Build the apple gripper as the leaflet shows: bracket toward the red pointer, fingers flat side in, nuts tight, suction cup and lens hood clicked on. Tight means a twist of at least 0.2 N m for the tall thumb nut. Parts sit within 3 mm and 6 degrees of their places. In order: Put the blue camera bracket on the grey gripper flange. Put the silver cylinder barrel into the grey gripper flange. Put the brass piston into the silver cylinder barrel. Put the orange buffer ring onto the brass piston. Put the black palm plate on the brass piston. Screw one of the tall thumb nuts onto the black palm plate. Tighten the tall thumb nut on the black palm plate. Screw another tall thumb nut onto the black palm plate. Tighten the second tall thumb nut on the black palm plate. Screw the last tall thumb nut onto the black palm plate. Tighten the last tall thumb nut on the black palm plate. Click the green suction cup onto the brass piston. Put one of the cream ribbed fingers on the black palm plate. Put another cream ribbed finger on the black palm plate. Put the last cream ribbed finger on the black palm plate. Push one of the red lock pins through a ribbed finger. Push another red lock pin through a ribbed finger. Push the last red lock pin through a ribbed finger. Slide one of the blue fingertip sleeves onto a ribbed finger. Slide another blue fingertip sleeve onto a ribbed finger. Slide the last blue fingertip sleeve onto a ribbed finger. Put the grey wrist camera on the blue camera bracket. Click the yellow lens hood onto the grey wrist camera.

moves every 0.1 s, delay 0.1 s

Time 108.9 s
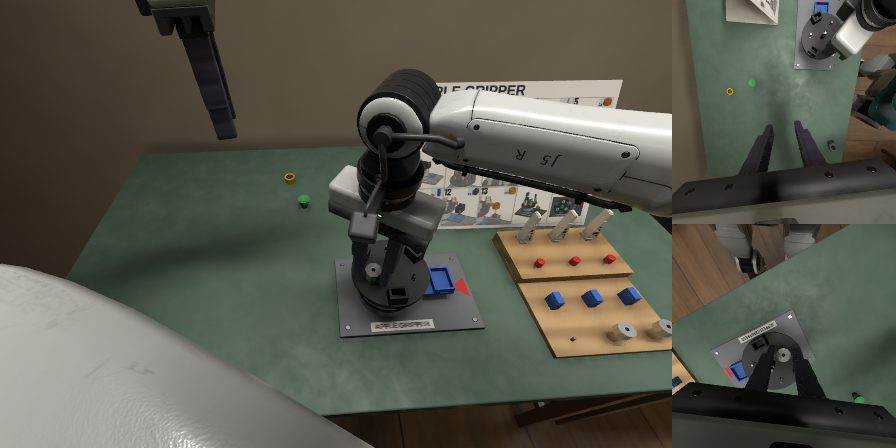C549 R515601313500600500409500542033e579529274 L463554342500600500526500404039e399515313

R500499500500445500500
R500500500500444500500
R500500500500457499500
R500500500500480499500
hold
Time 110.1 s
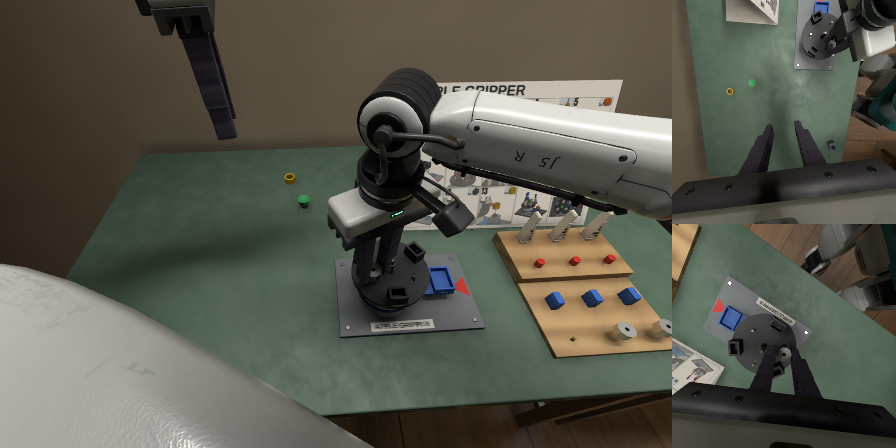C549 R515601313500600500412500453024e579531274 L463554342500600500526500404039e399515313

R500500500500504500500
R500500500500522500500
R500501500500541500500
R500501500500550500500
R500501499500551500500
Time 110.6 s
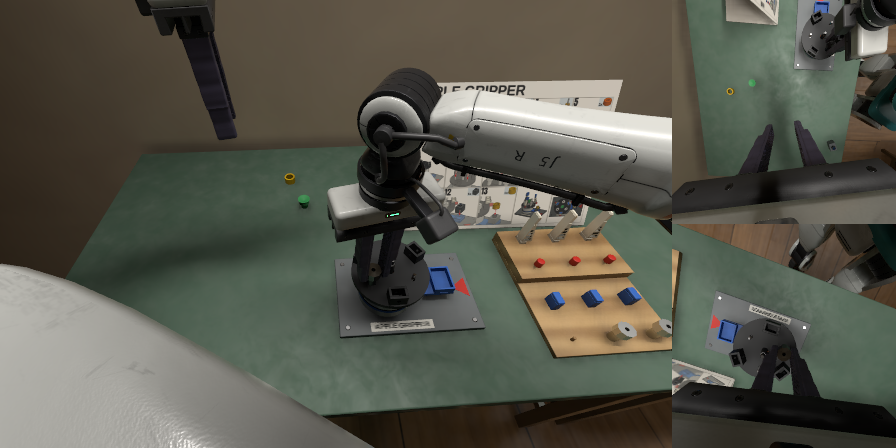C549 R515601313500600500401500484023e579530274 L463554342500600500526500404039e399515314

R499501499500551500500e500493499
R499501500500551501500
R499501500500551501500
R499501500500551500500
R499501500501551500500
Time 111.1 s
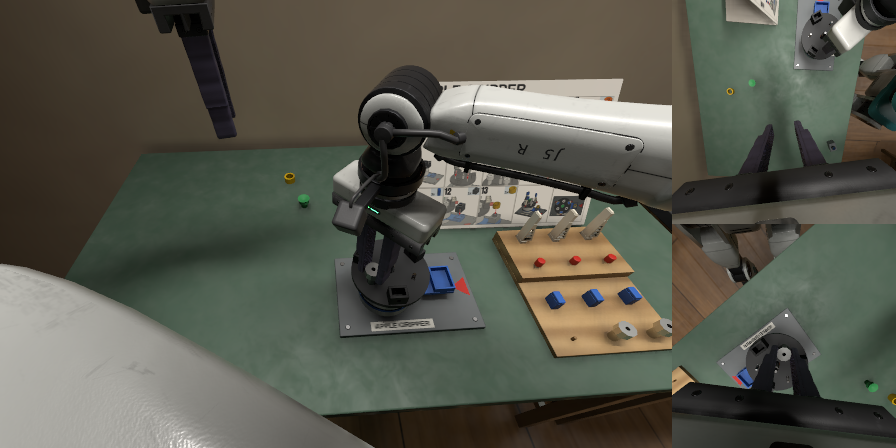C549 R515600313501600500425500566023e579527274 L463554342500600500526500404039e400515314

R498501500501551500500
R498501500501551500500
R498501500501552501500
R498501501501552501500
R498501501501551501500
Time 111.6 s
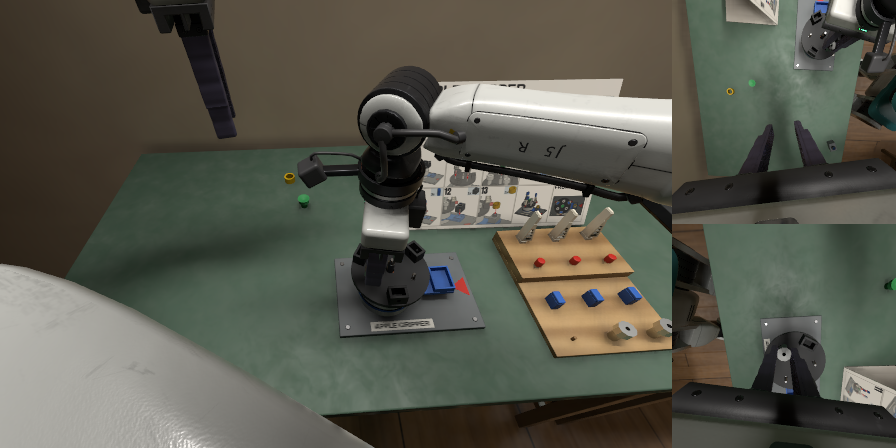C549 R515600313501600500523500597023e579526274 L463554342500600500526500404039e399515314

R498501501501551500500
R498501501501551500500
R499501502501551500500
R499501502501551500500
R499501502501551500500
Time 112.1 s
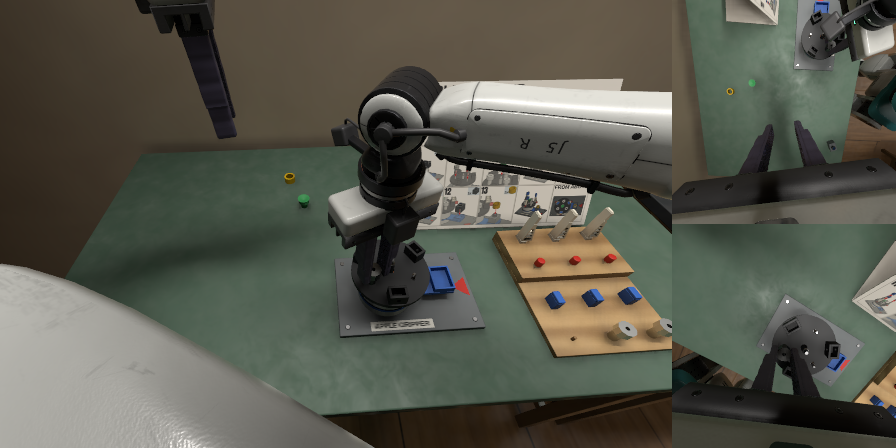C549 R515600313500600499594500535023e578524274 L463554342500600500526500404039e399515314

R499501502501551500500
R499501502501551500500
R500501502501551499500
R500501502501551499500
R500501502501552499500
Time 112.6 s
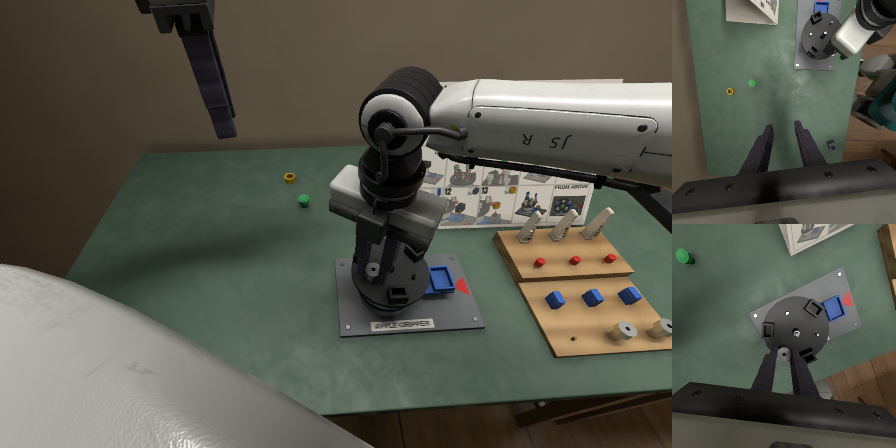C549 R515600313500600499582500442023e578521274 L463554342500600500526500404039e400515314

R500501502501552499500
R500501501500551499500e496490499
R501501501500551500500
R501501501500547500500
R501501501500529499500
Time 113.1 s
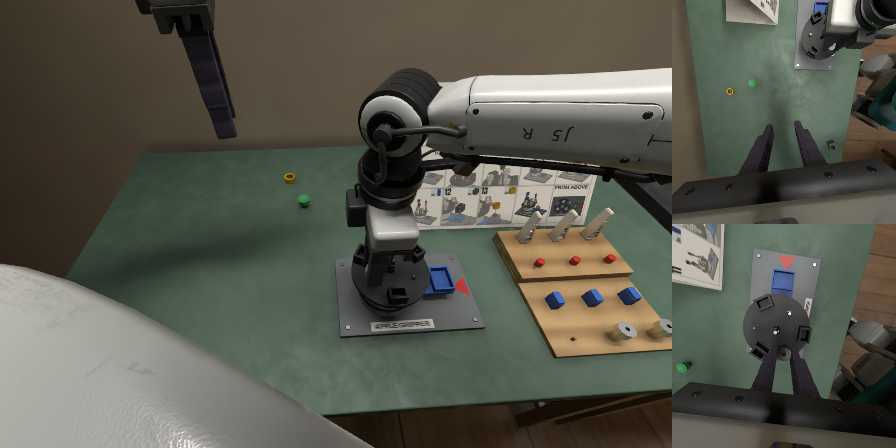C549 R515601313500600500497500400023e577517273 L463554342500600500526500404039e400515314

R501501500500510499500
hold
hold
R501501500500500500514
R501501500500500500510
hold
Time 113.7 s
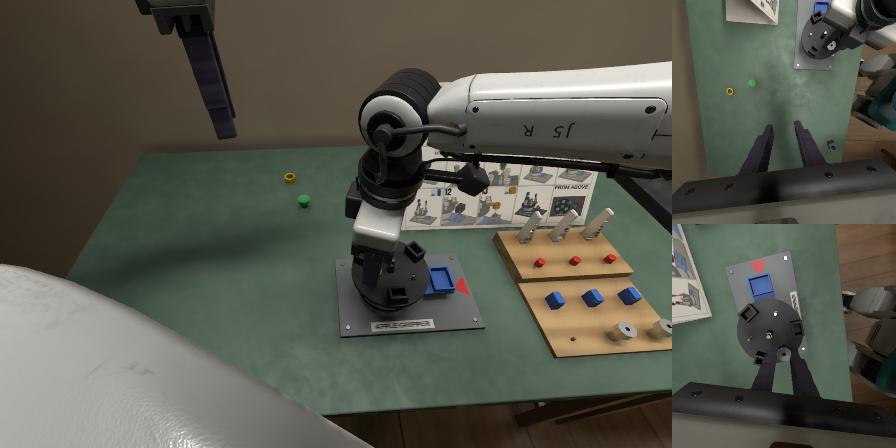C549 R515601313500600500471500404023e576516273 L463554342500600500526500404039e400515314

hold
hold
hold
R499500500500496500500
R500500500500476500500
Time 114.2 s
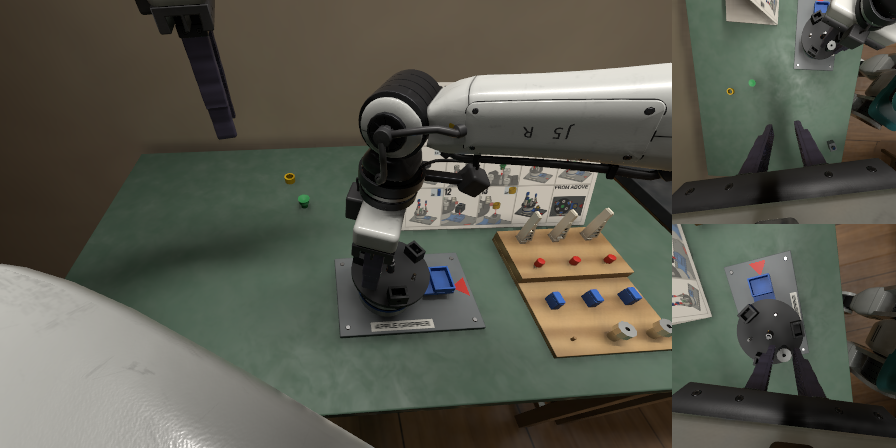C549 R515601313500600500472500404033e576516273 L463554342500600500526500404039e400515314

R500500501500455500500
R500500501500446500500
R500500500500444500500
R500499500501444500500
R499500500500444500500
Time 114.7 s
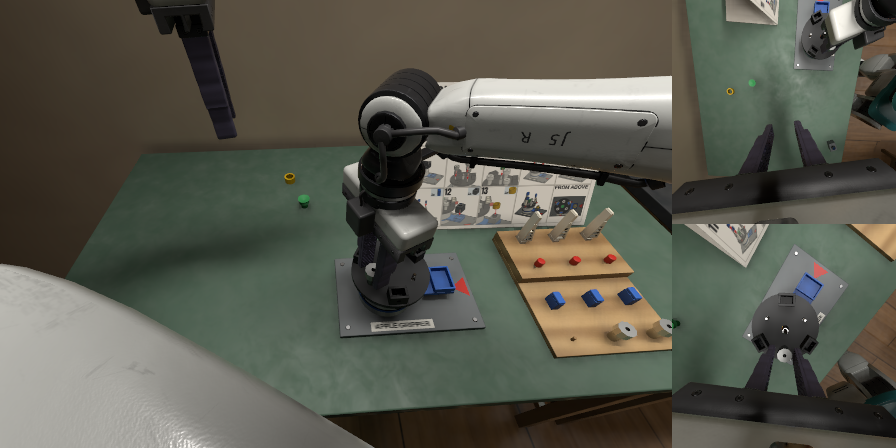C549 R515601313500600500556500417033e577519273 L463554342500600500526500404039e400515313

R500500500500444500500
R500500500500444500500
R500500500500444500500
R500500500500444500500
R500500500500444500500
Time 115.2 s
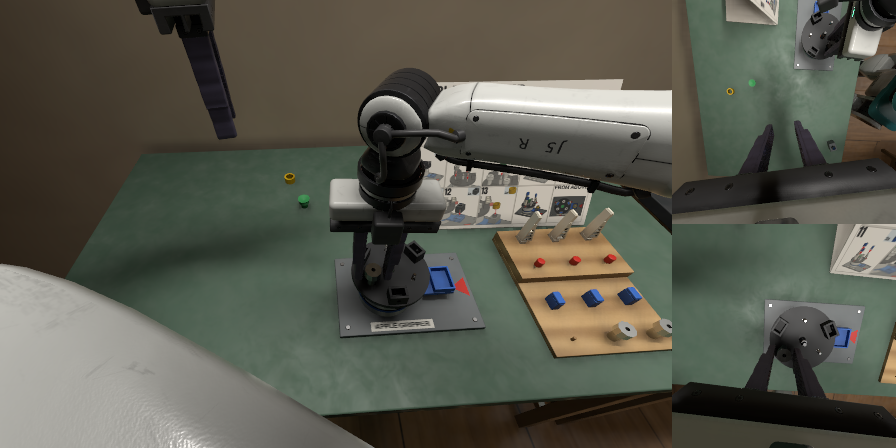C549 R515601313500600500600500499033e578523274 L463554342500600500526500404039e399515314

R500500500500445500500
R500500500500445500500
R500500500500444500500
R500500500500444500500
R500500500500444500500
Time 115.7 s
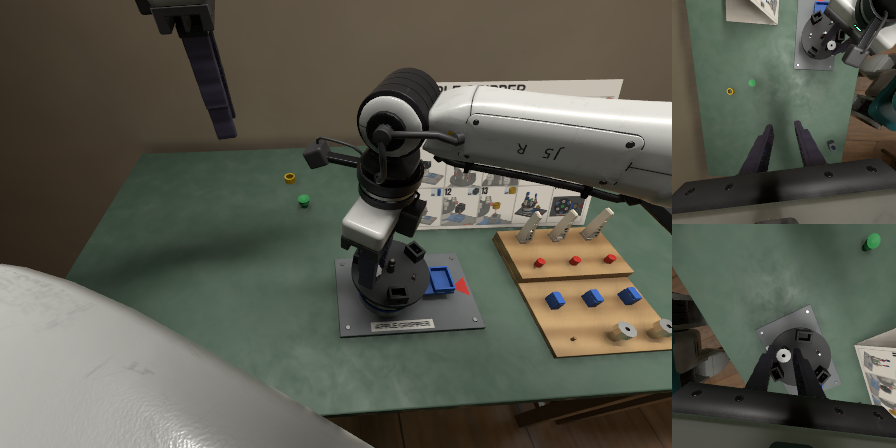C549 R515601313500600500539500592033e579526274 L463554342500600500526500404039e399515314

R500500500500444500500
R500500500500444500500
R500500500500444500500
R500500500500444500500
R500500500499444500500
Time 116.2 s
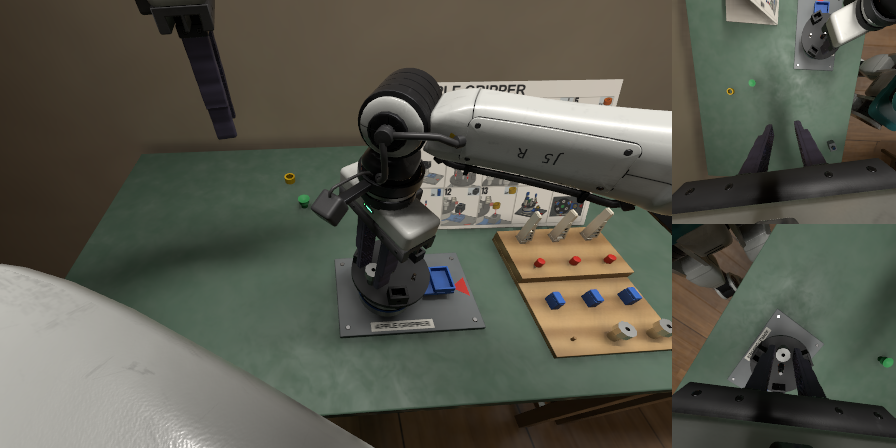C549 R515601313500600500438500578033e579529274 L463554342500600500526500404039e399515314

R500500500500448500500
R500500500500468500500
hold
hold
hold
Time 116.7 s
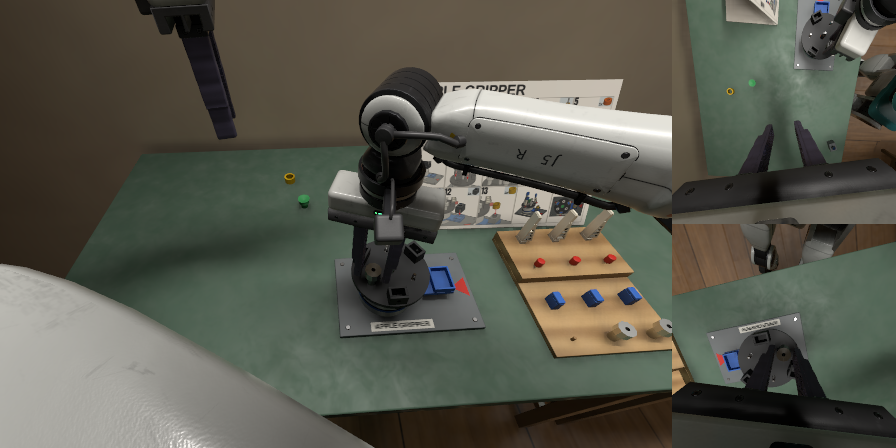C549 R515601313500600500404500529033e579530274 L463554342500600500526500404039e399515314

R500500500500500500467
hold
hold
hold
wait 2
R499500500500512500500
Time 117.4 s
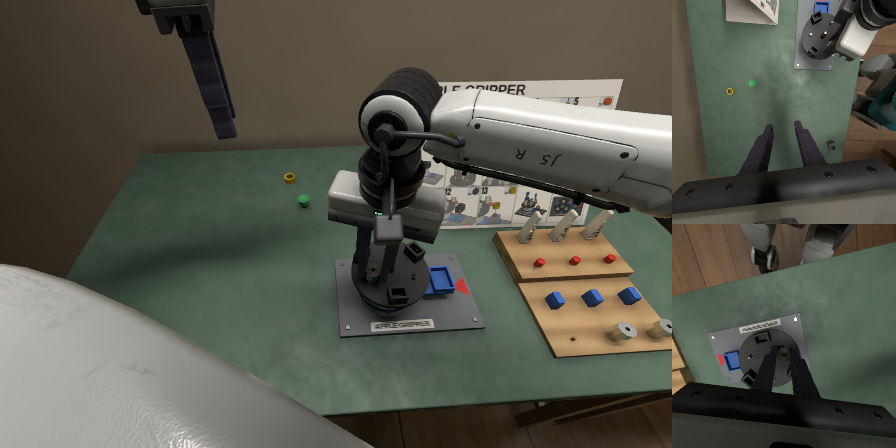C549 R515601313500600500404500529023e579530274 L463554342500600500526500404039e399515314

R499500500500532500500
R499500500500546500500
R499500500500551500500e500492499
R499500500500551500500
R499500500500551500500
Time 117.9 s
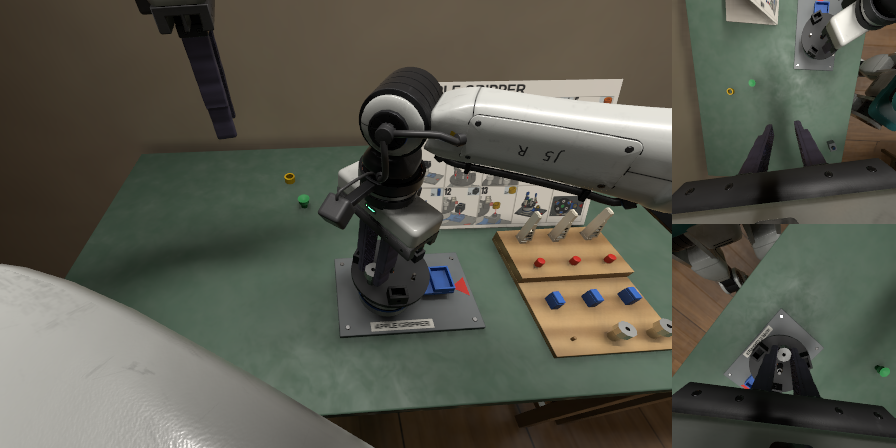C549 R515601313500600500447500585023e579528274 L463554342500600500526500404039e399515314

R499500500500551500500
R499500501500551500500
R499500501500551500500
R499500501500551500500
R499500501500551500500
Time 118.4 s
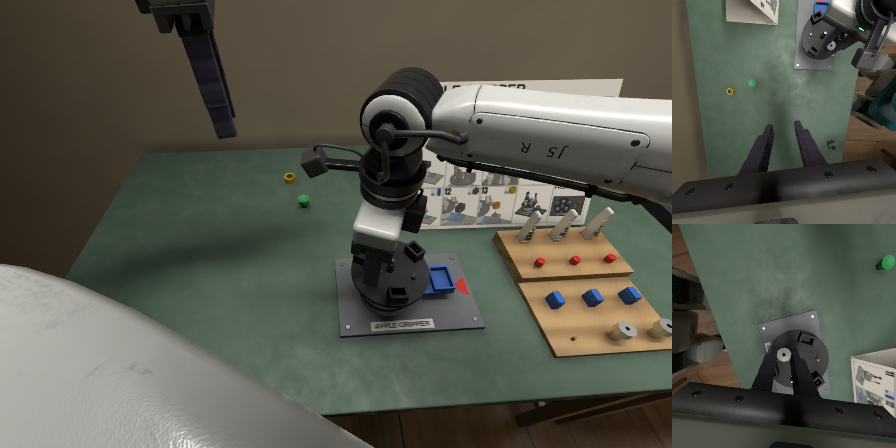C549 R515601313500600500540500592023e579526274 L463554342500600500526500404039e399515314

R499500501500551500500
R499500501500551500500
R499500501500551500500
R499499501500551500500
R499499501500550500500
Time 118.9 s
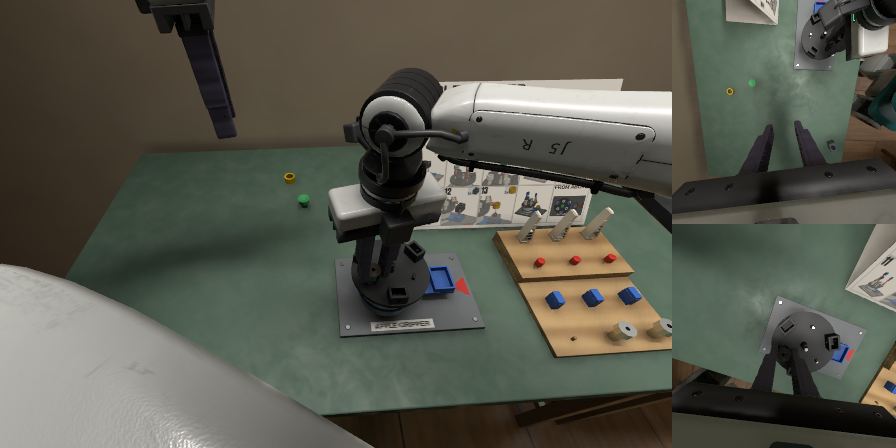C549 R515601313500600500598500518023e579523274 L463554342500600500526500404039e400515314

R499499501500550500500
R499499501500551500500
R500499501500552500500
R500499501500552500500
R500499501500552500500
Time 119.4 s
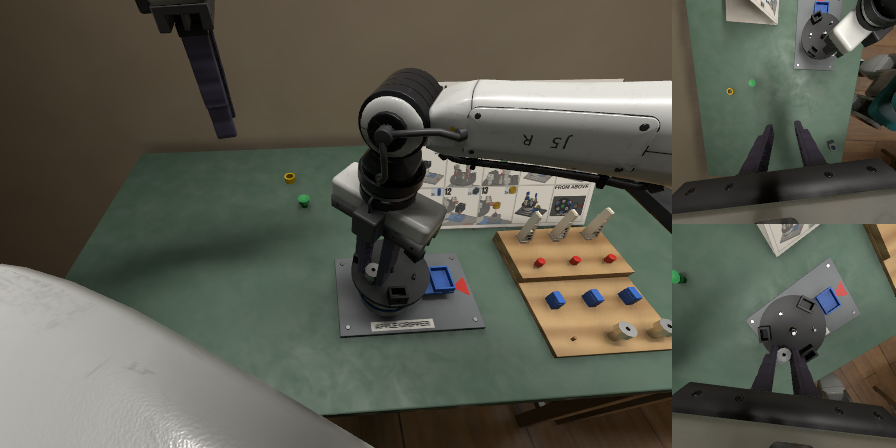C549 R515601313500600500571500429023e578521273 L463554342500600500526500404039e400515314

R500499501500552500500
R499499501500541500500
R499499500500521500500
hold
hold
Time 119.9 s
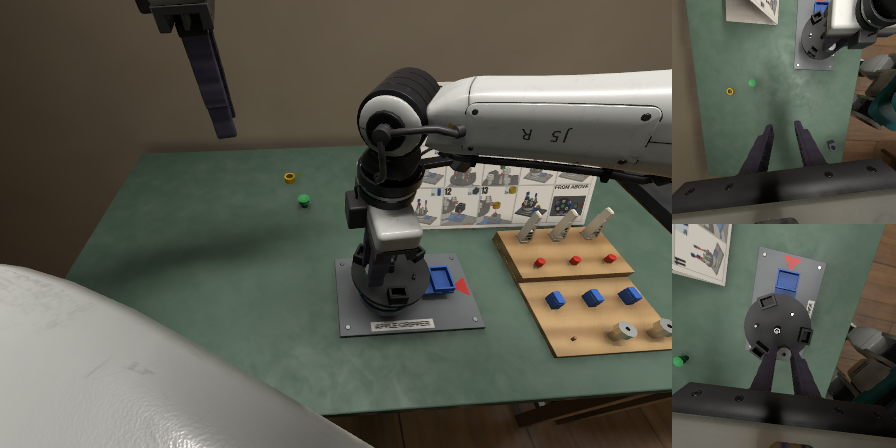C549 R515601313500600500514500401025e577518273 L463554342500600500526500404039e400515314

hold
hold
R500499501500501500514
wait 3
R500500500500500500500
hold
R501499499
R502489499
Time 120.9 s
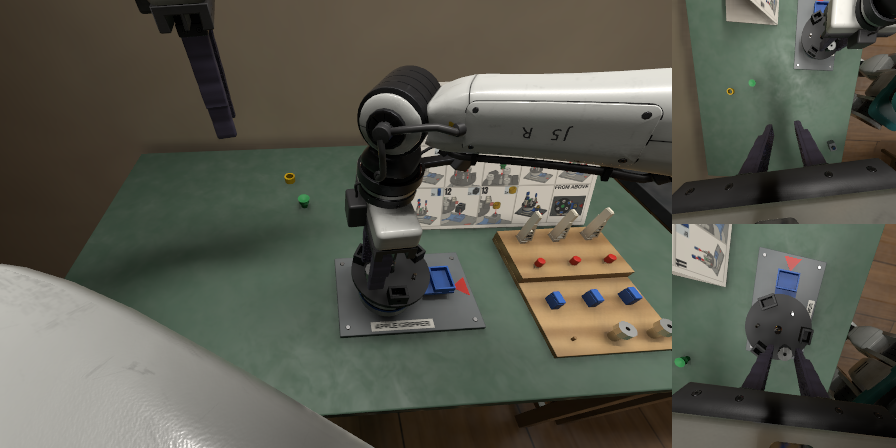C549 R515600313500600500513500401039e577518273 L463554342500600500526500404039e400515314

R505480499500497500500
R519481497500489500500
R536487494500481500500
R547496493499476500500
R551502492499473500500
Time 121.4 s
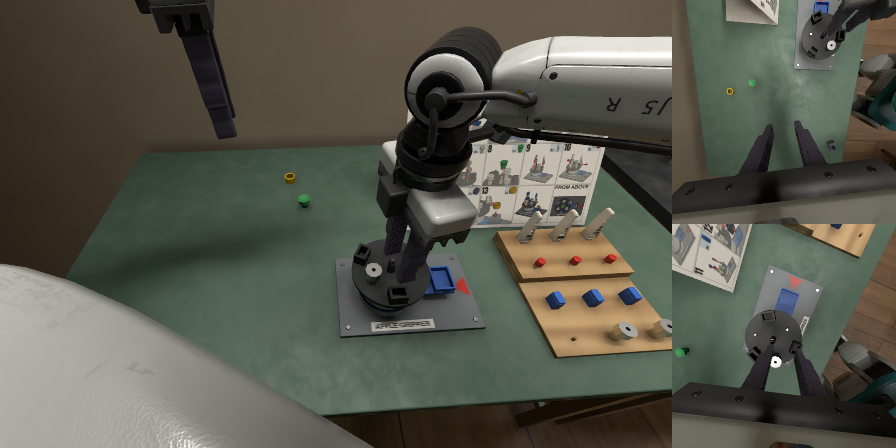C549 R526592311500600501533501405039e585514269 L463554342500600500526500404039e400515313

R551505491500472500500
R552506492500472500500
R552507492500472499500
R552507492500472499500
R552506492499472499500e527504471
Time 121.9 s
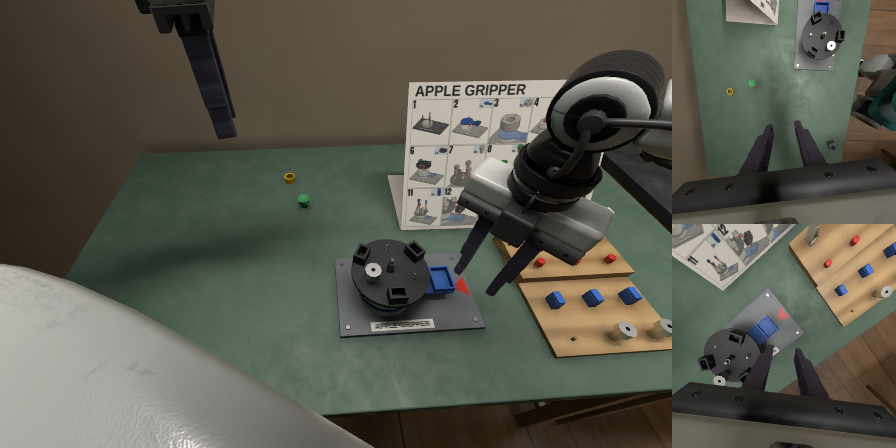C549 R555595307500600501576501435039e606519255 L463554342500600500526500404039e399515313

R552506492499472499500
R551506492500472500500
R552507492500472500500
R553507492500472499500
R552506492500472499500
